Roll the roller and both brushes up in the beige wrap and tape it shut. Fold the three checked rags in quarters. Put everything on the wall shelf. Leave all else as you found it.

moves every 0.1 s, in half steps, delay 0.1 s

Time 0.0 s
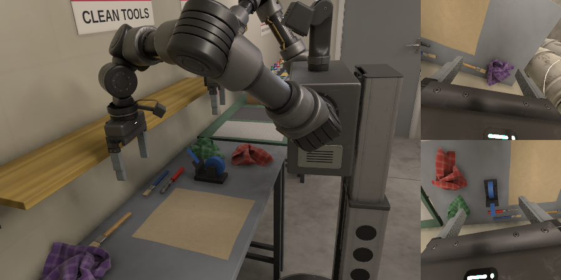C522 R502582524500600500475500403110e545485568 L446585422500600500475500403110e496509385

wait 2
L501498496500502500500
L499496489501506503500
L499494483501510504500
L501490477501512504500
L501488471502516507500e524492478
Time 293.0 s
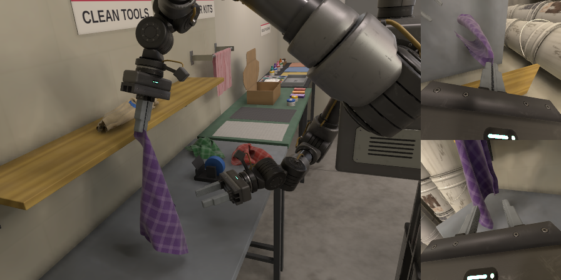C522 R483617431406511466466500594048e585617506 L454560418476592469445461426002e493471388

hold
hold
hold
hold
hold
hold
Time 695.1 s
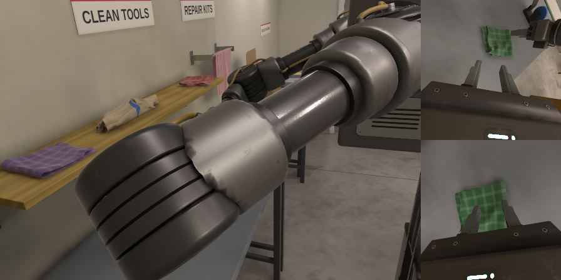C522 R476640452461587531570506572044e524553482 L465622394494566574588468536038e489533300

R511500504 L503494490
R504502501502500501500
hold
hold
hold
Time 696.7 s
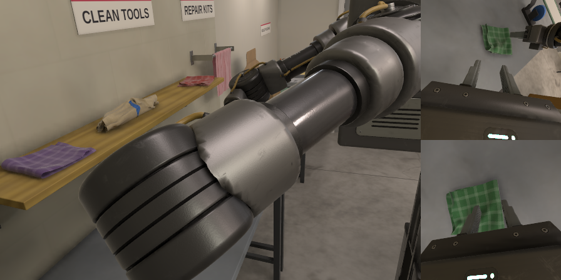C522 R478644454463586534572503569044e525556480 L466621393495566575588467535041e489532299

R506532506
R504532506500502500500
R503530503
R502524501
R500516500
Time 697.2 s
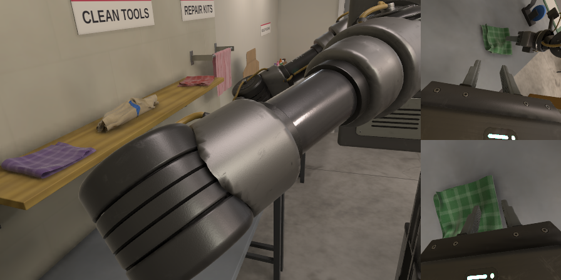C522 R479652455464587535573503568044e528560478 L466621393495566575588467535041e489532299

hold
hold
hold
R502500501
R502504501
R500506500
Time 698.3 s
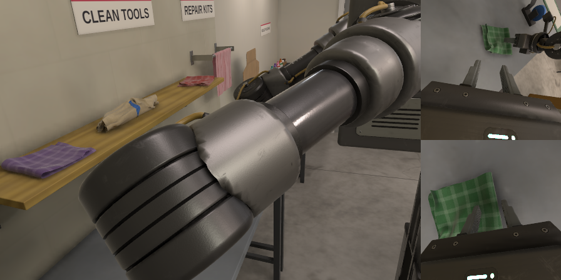C522 R479655454464587535573503568044e528562477 L466621393495566575588467535041e489532299

R500506500500500500494
R498506499
R499504497500500500494
R499504497
R498506499498500499495
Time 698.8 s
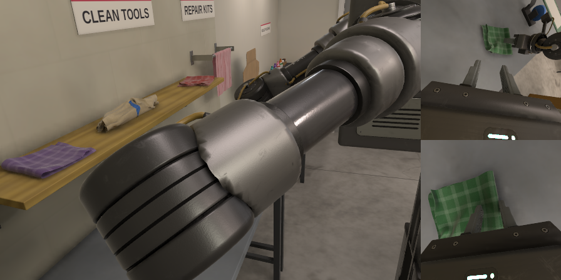C522 R478656454463586535573504568034e529562476 L466621393495566575588467535041e489532299

R499506497
R498504499498500499496 L500500500
R496506499
R496506499500500500495
R497504497
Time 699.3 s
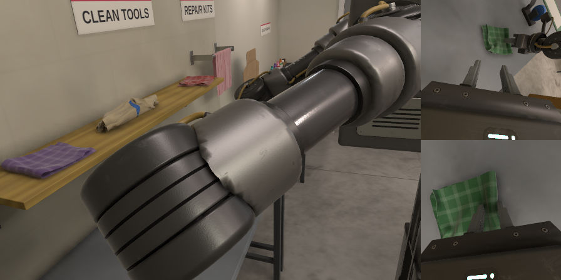C522 R478656453463586534573505568022e529562476 L466621393495566575588467535041e489532299

R499504497500500500495
R496506499
R498506499498500499496
R497506497
R496504499498500499493
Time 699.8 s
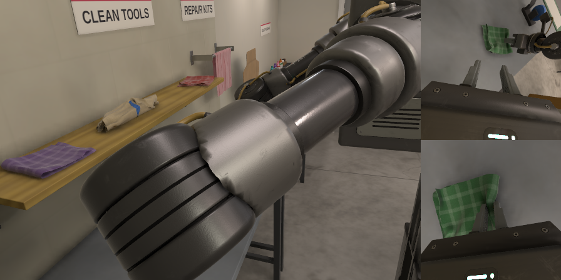C522 R477656452462586533573506568014e529562476 L466621393495566575588467535041e489532299

R495504496500500500493
R495506496500500500495
R495506496500500500495
R495504496
hold
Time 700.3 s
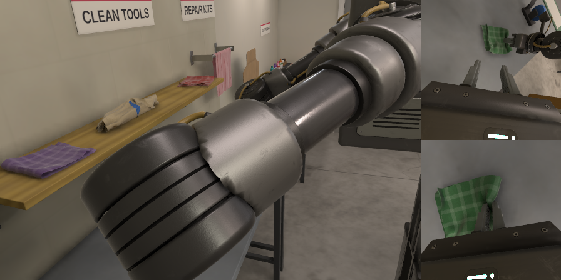C522 R476656452462586534573506568009e529562474 L466621393495566575588467535041e489532299

hold
R498506499
hold
hold
R498490499498498499500
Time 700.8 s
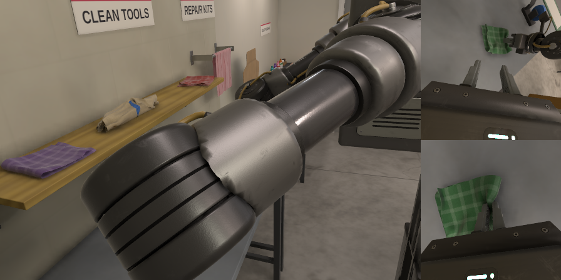C522 R476656451462586534573506568009e529562474 L466621393495566575588467535041e489532299

R496476499
R496454501500498500500
R498436499500496500500
R502426501499498502500
R506424502497498501500
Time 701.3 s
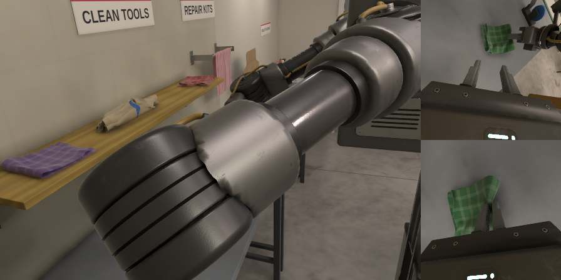C522 R475642451461586531571507570008e525555480 L466621393495566575588467535041e490532299

R508424502497498501500e483456526
R507426504499498502500e479440518
R510428509499496502500e477430518
R514430515499496502500e479422525
R518430521499494502500e483416526
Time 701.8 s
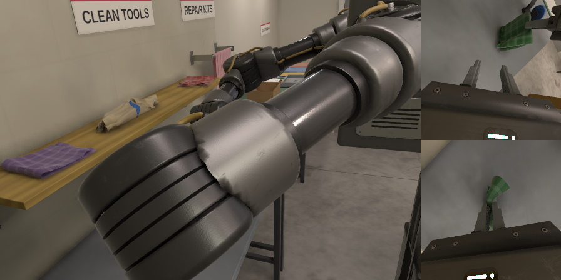C522 R478623453457586528568511572008e520539487 L466622393495566575588467535041e490532299

R520430523499492502500e487410527
R520430528499492502500e492406525
R518430529499494502500e497402522
R516432528500494500500e499398515
R513434530502494501500e507398517
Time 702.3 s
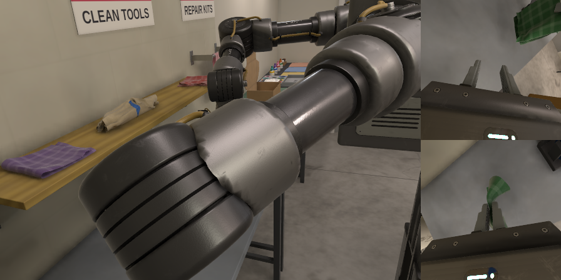C522 R483604459453585524563513577008e518514493 L466621393495566575588467535041e489532299

R510432533502492501500e513396517
R508432534502492501500e520394517
R508434534500492500500e525404519
R508432534500494500500e528422530
R510432535502494501500e530438543
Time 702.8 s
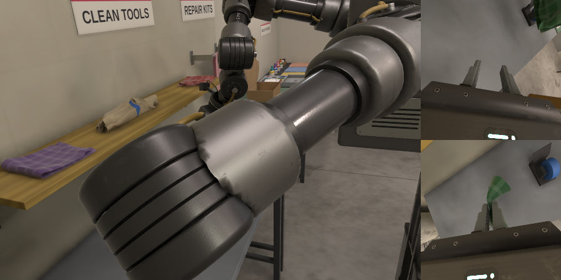C522 R485585468450584522557513581008e523488499 L466621393495566575588467535041e489532299

R508434534502492501500e532446544
R505434535502492501500e536446545
R505434535502494501500e539450547
R505436537502494501500e541454547
R504436539502492501500e545456548
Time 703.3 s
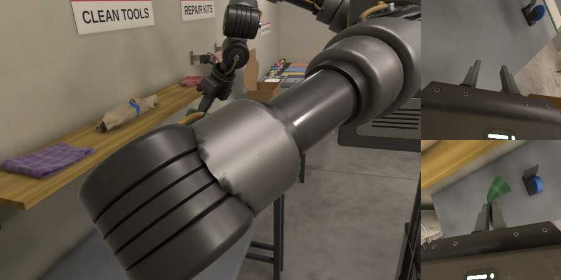C522 R486568478448583520552512585008e533474512 L466621393495566575588467535041e489532299

R502436540502492501500
R501440542502494501500
R500442546502494501500
R497442547502494501500
R497440547502494501500
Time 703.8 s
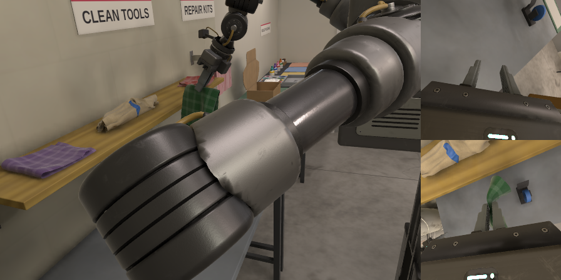C522 R486551490447583518546511588008e547465525 L466621393495566575588467535041e489532299

R497440547504494501500
R495444547504494501500
R493444548504494501500e549480531
R486448550503494499500
R478454554504494499500
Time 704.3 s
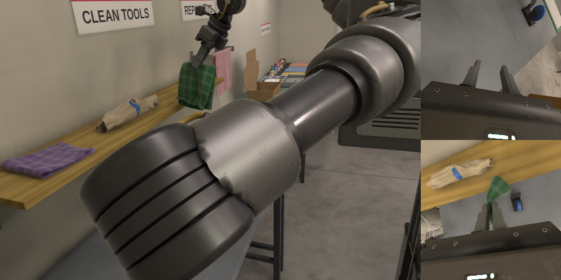C522 R484536503445582517540508591008e560460535 L466621393495566575588467535041e489532299

R466466554504494501500
R454478552504496501500
R445488552504498501500
R442494548504498501500
R441496546504498501500
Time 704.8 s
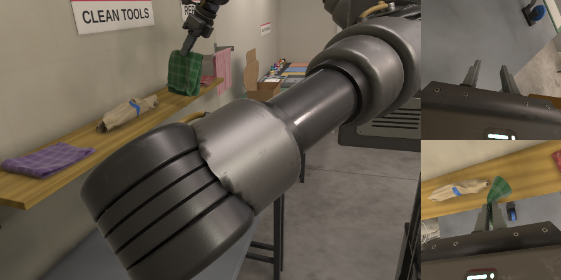C522 R472530517445582517537505593008e560464538 L466621393495566575588467535041e489532299

R441498546504498501500
R440504543504498499500
R439508539504500499500
R436514534504502501500
R438516528504502501500
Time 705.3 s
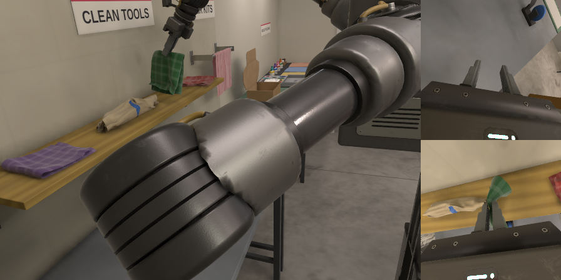C522 R455531528445581519536502593008e551469534 L466621393495566575588467535041e489532299

R450514519504502501500
R468510513
R487504506
R497502501
hold
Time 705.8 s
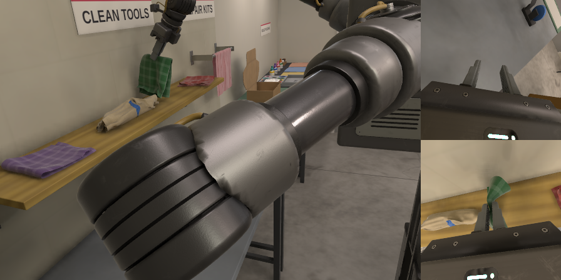C522 R447534532445581521537501593008e545473531 L466621393495566575588467535041e489532299

hold
hold
R500498500501500498500
hold
hold
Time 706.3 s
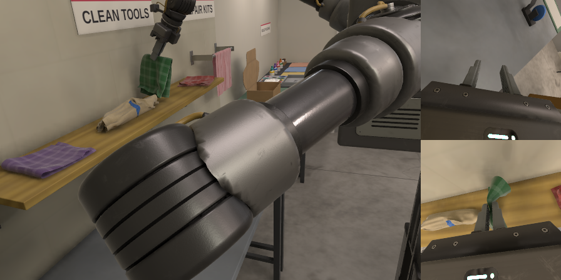C522 R447534532446581521537500593008e545473530 L466621393495566575588467535041e489532299

hold
hold
hold
hold
hold
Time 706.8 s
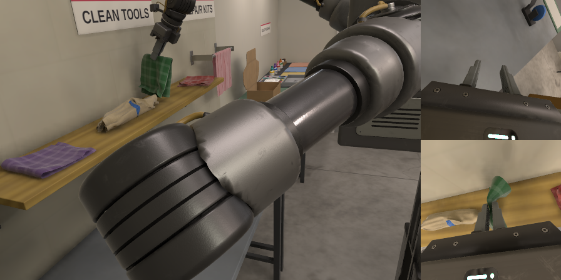C522 R447534532446581521537500593008e545473530 L466621393495566575588467535041e489532299

hold
hold
R500500500
R500502500
R504506501
R509512505499500497500
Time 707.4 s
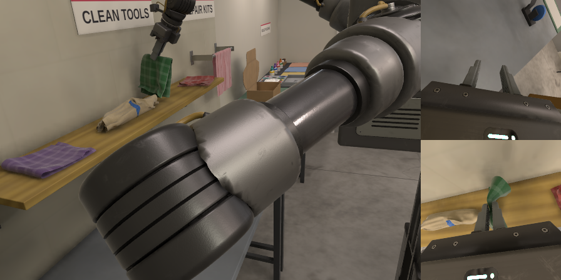C522 R447534532446581521537500593008e545473530 L466621393495566575588467535041e489532299

R515520513497500495500
R519526519496500494500
R519524525496498494500
R519518532495498496500
R519510533496498499500
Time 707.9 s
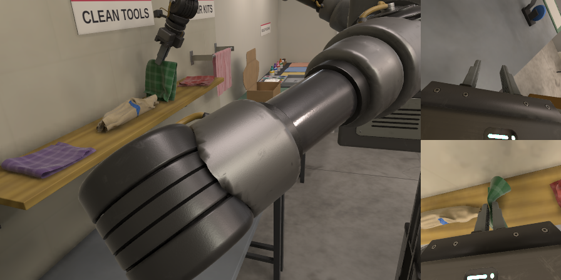C522 R451540536449584518536502593008e547476536 L466621393495566575588467535041e489532299

R518508535
R518508535498498499500
R518510535496498499500
R516512535
R514516534497498501500
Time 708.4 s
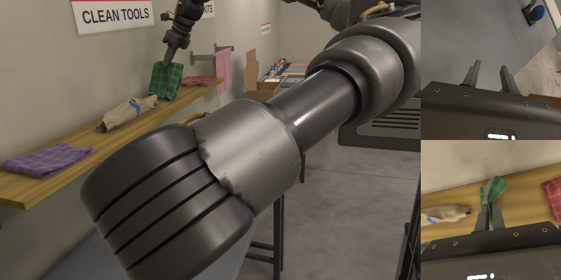C522 R456542546450585515535504594008e552478542 L466621393495566575588467535041e489532299

R514518534
R514518534497498501500
R515518532
R515522530497500501500
R513524530e518508516
